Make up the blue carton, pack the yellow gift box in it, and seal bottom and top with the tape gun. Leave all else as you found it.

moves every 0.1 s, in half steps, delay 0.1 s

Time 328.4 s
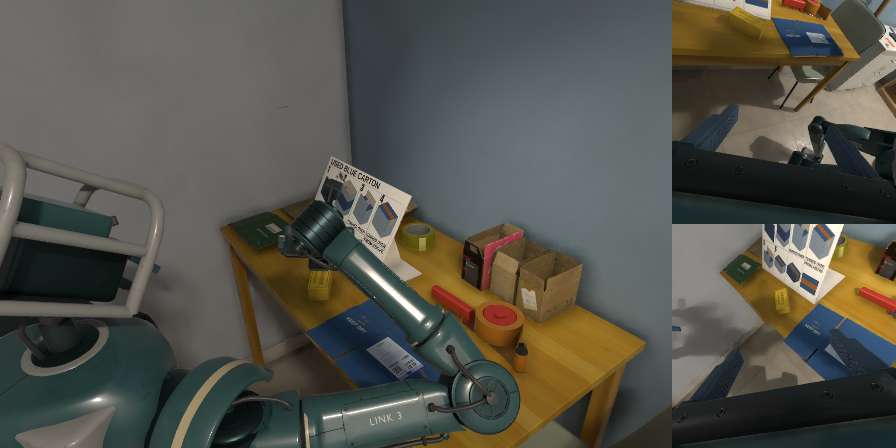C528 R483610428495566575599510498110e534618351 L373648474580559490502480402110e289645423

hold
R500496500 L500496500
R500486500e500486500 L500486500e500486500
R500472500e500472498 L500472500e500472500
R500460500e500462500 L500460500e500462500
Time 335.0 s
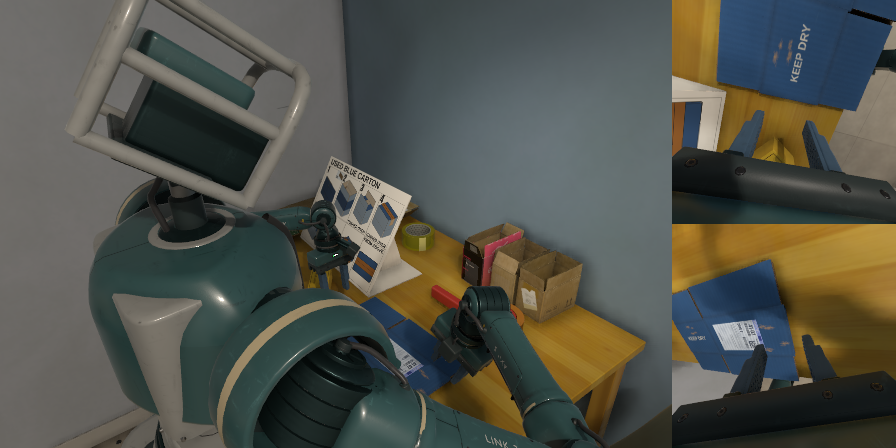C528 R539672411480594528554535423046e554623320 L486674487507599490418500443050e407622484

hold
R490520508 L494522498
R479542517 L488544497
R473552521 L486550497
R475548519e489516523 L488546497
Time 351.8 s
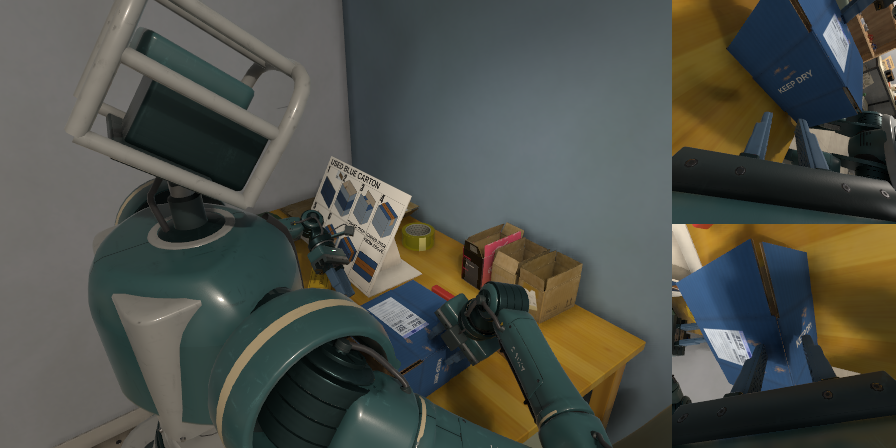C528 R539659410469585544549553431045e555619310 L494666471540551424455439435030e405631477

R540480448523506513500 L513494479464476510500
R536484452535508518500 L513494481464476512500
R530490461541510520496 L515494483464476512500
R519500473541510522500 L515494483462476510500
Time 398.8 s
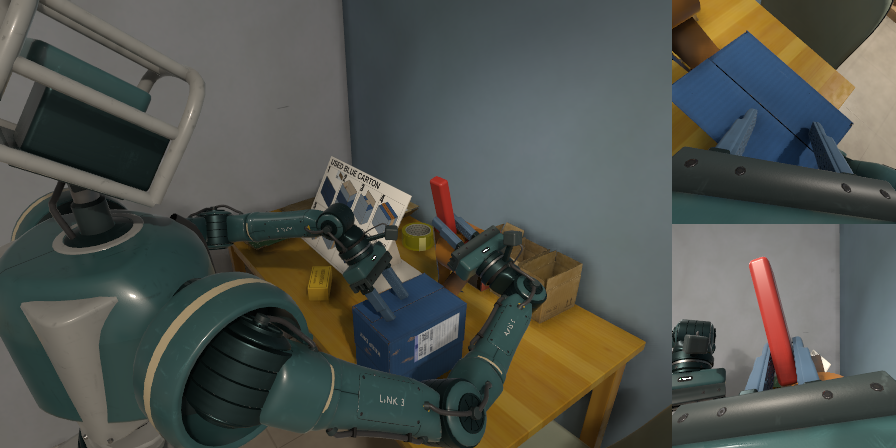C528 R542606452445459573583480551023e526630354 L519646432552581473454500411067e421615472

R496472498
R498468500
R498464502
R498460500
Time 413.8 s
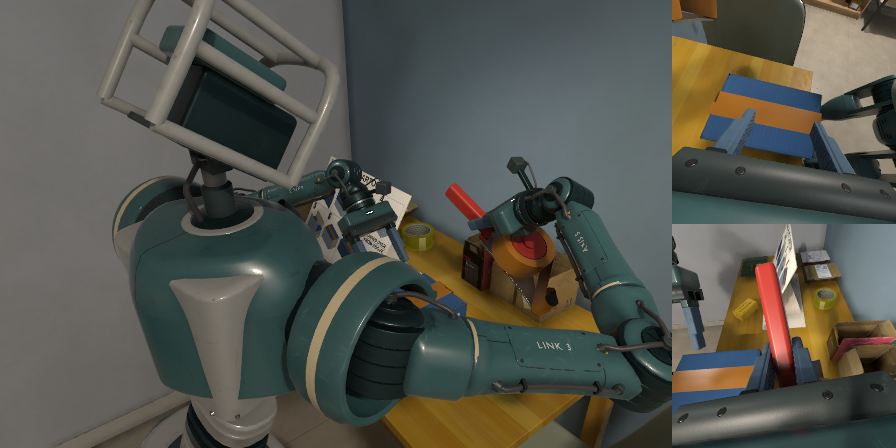C528 R563618457457558569580490559022e578603345 L516627439536574444415500447070e428614489

R500606540461508480500
R500606538461508480500
R500604536459508482500
R499602534461506482500
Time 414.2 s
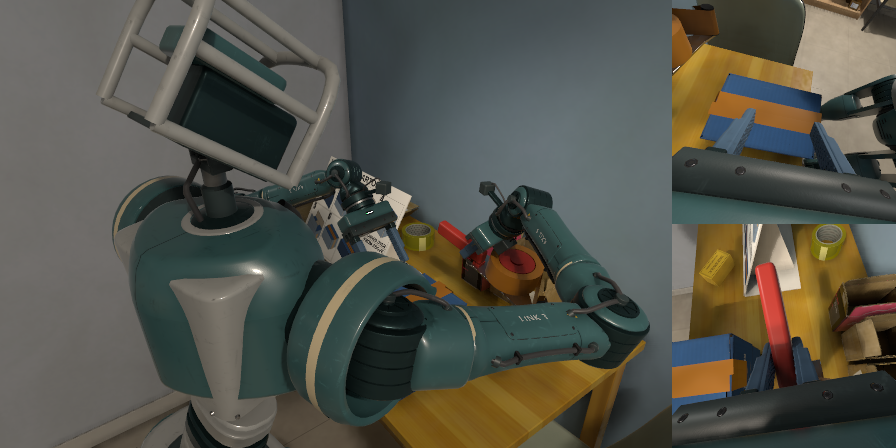C528 R562642466469581550582497556022e575602361 L516627439536574444415500447070e428614489

R499594524473504485500
R499588514486504491500
R500584506494502496500
R500580502
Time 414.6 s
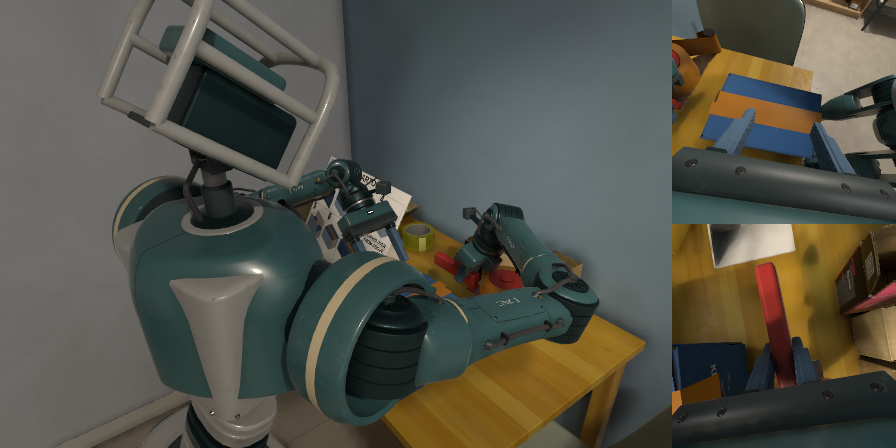C528 R562665471477590536584500554022e567607377 L516627439536574444415500447070e428614489

R500578500
R500576500
R502562500
R500546502
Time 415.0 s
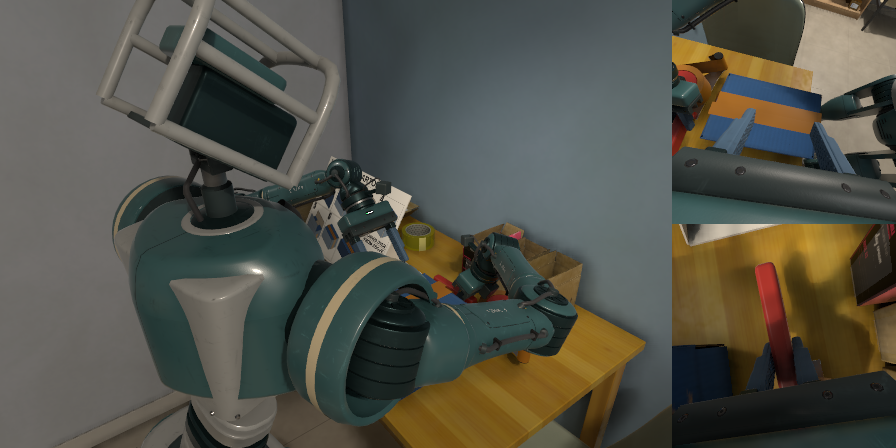C528 R562681471476590536584500555022e564613378 L516627439536574444415500447070e428614489

R498532502
R496524502
R500514502
hold
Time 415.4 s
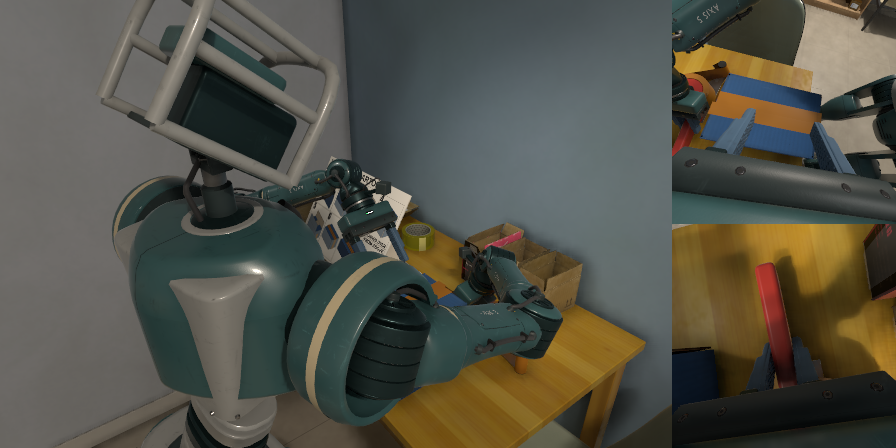C528 R562688471477591535584500555022e560617381 L516627439536574443415500447070e428614489

hold
R500504500500500500533
hold
hold
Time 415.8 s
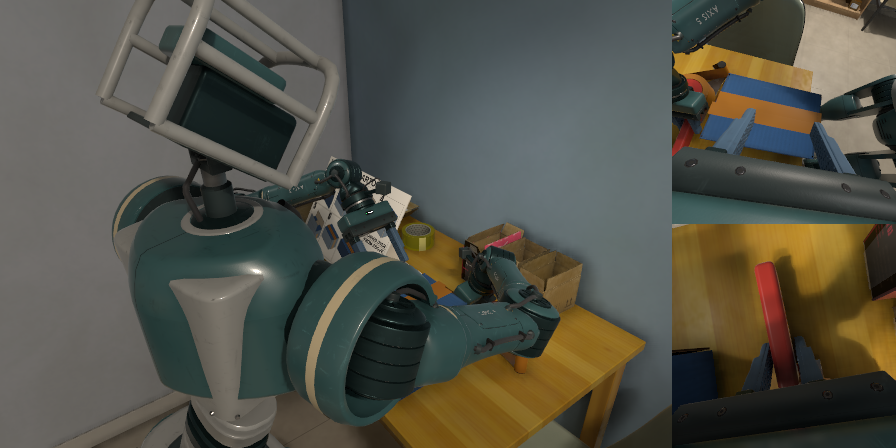C528 R562688472477591535584500555032e560617381 L516627439536574443415500447070e428614489

hold
hold
hold
R502494498
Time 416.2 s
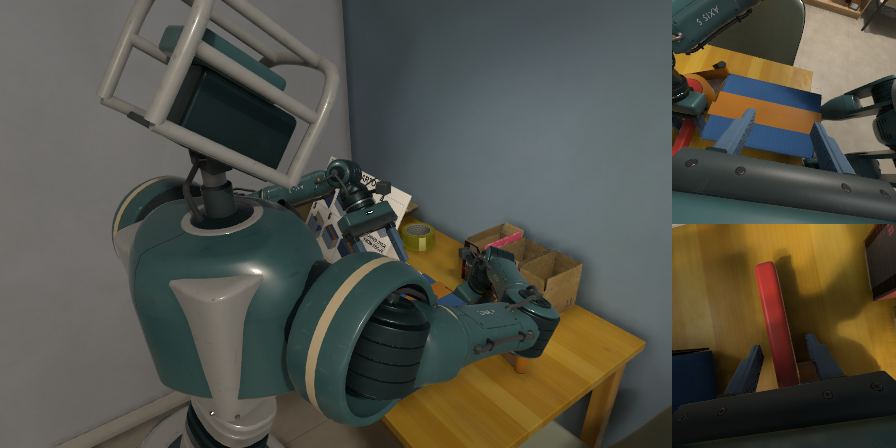C528 R562688472477590536584500555055e560617381 L516627439536574443415500447070e428614489

R507472488
R513448479
R515436475
R513436475
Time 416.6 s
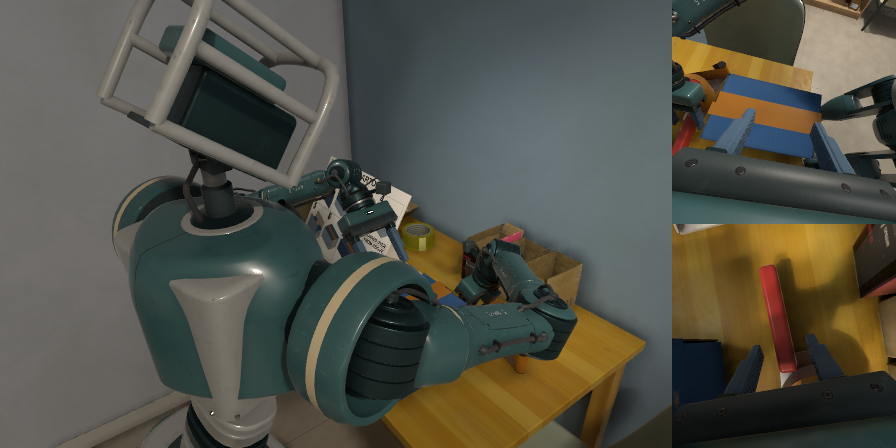C528 R564680469477591536584500554055e564615378 L516627439536574443415500447070e428614489

R507434478
R497432478
R483430481
R471428483
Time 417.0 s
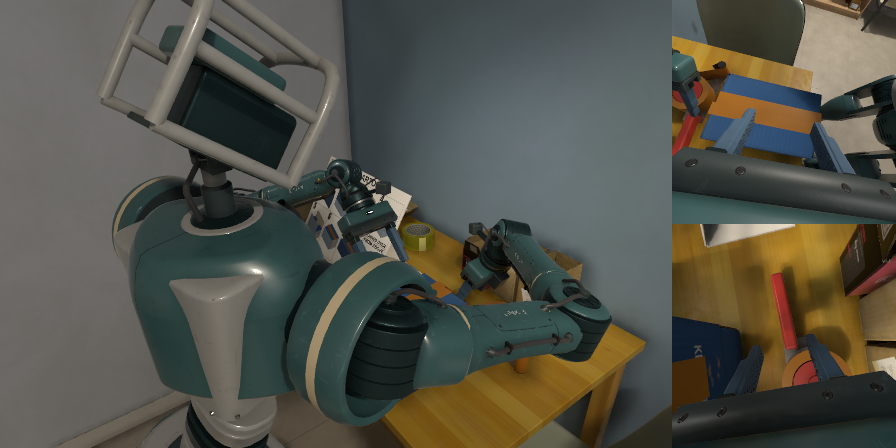C528 R564665464477591536584500554055e570608370 L516627439536574443415500447070e428614489

R463426484
R461426484
R459426486
R459426486
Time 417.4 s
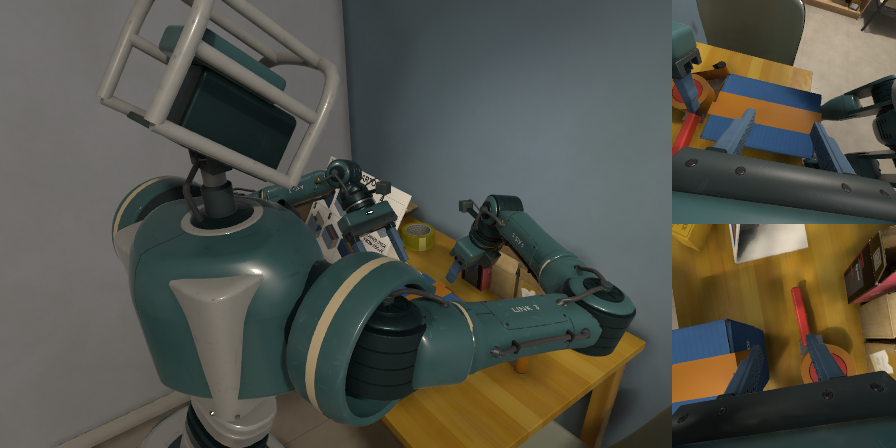C528 R556649460477591536584499554055e574602366 L516627439536574443415500447070e428614489

R459426486
R463430486
R478458491
R494488496
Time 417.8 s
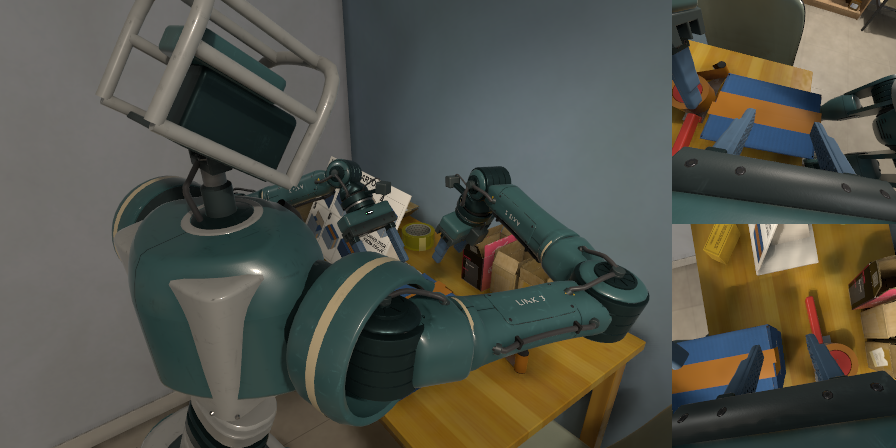C528 R548633457477590536584499554055e576595364 L515627439536574443415500447070e428614489

R500500500
hold
hold
hold
B498501495
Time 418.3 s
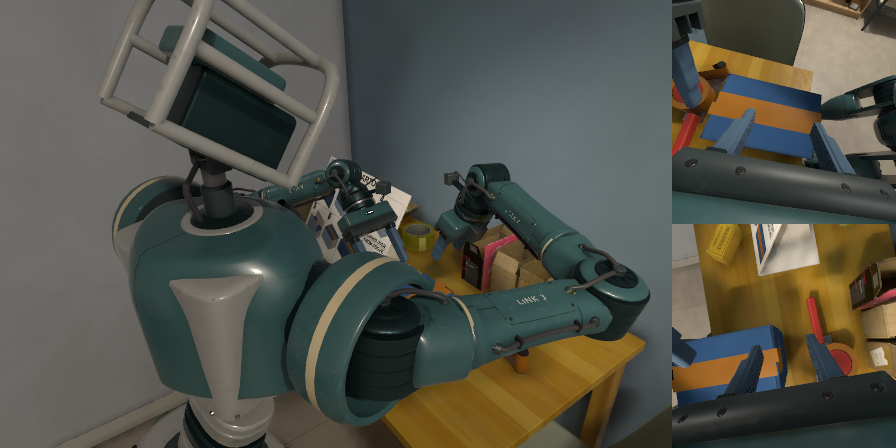C528 R548633457477591536584500554055e576594365 L516627439536574443415500447070e428614489

B493501481
B487502463
R500498496500500500500 B482503450
B481504445
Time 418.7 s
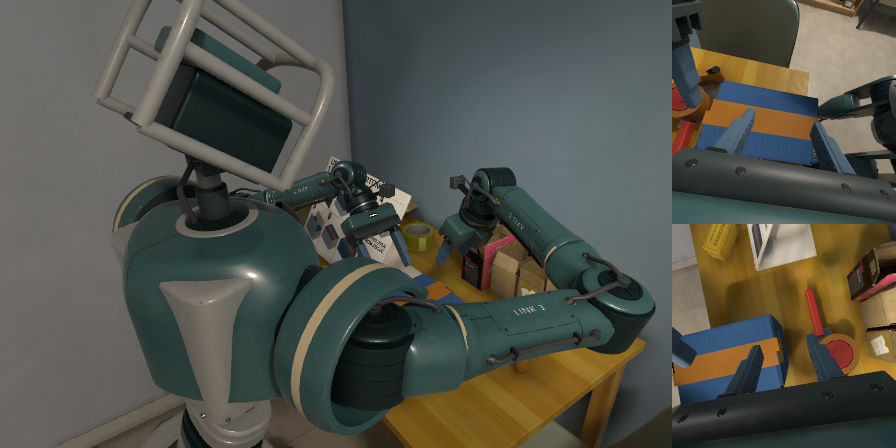C528 R552633447480591537588500548055e571594349 L518627432531574441412500453070e436614488

B482504449
B486503460
B493501479
hold
